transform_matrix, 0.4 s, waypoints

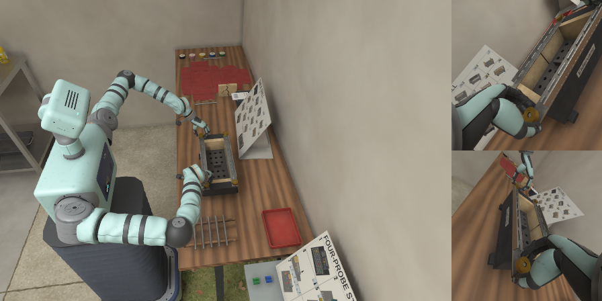R 443 68 992, 0 -2 -100, 60 80 -1, 30, tips 12 18 105, 20 61 105, 6 60 105. L 446 407 993, -1 0 -100, -97 26 1, 29, tips 14 -18 105, 20 -60 105, 5 -60 105. Base. Camera 428 -725 2026, 9 69 -72, 99 -13 0
right matrix: -0.800 0.600 -0.003 0.443 0.600 0.800 -0.016 0.068 -0.007 -0.014 -1.000 0.992; gripper: 0.030; thumb: 0.012 0.018 0.105; index: 0.020 0.061 0.105; middle: 0.006 0.060 0.105
left matrix: -0.258 -0.966 -0.014 0.446 -0.966 0.258 0.003 0.407 0.001 0.015 -1.000 0.993; gripper: 0.029; thumb: 0.014 -0.018 0.105; index: 0.020 -0.060 0.105; middle: 0.005 -0.060 0.105
base: 0.000 0.000 0.000

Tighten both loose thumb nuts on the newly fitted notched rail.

right matrix: -0.994 -0.109 -0.001 0.445 -0.109 0.994 -0.016 0.068 0.003 -0.016 -1.000 0.992
left matrix: 0.481 -0.877 -0.001 0.447 -0.877 -0.481 -0.004 0.407 0.003 0.003 -1.000 0.994; gripper: 0.030; thumb: 0.013 -0.018 0.105; index: 0.020 -0.061 0.106
